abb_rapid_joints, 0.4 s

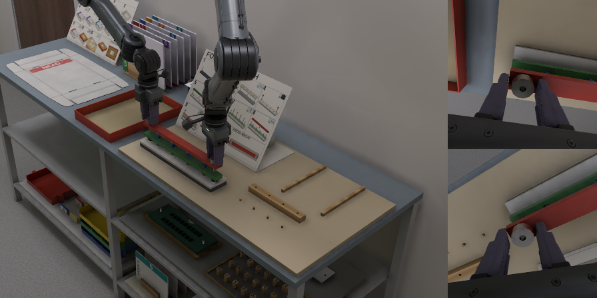R joints -42 45 -41 112 4 -54 70, 34 -240 126, 1 0 -100, 28 96 0, 39. L joints 0 36 -92 107 3 -71 -91, 29 91 127, 0 0 -100, 0 -100 0, 39. Torso joints 735. Base. Camera -1023 -1422 1145, 58 62 -53, 74 -67 2
T_ROB_R: MoveAbsJ [-41.8,44.9,-40.6,112.1,3.9,-53.8,70.5], vmax, fine, tool0;
T_ROB_R: g_MoveTo 39.1;
T_ROB_L: MoveAbsJ [0.2,36.2,-92.4,106.7,3.3,-70.6,-90.9], vmax, fine, tool0;
T_ROB_L: g_MoveTo 39.1;
Set_torso [734.7];
Set_base [0.0,0.0,0.0];

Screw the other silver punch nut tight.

T_ROB_R: MoveAbsJ [-29.9,52.3,-55.3,112.0,1.9,-53.8,36.3], vmax, fine, tool0;
T_ROB_L: MoveAbsJ [-11.7,34.5,-82.0,106.0,20.3,-68.9,-67.8], vmax, fine, tool0;
Set_base [0.0,0.1,0.0];
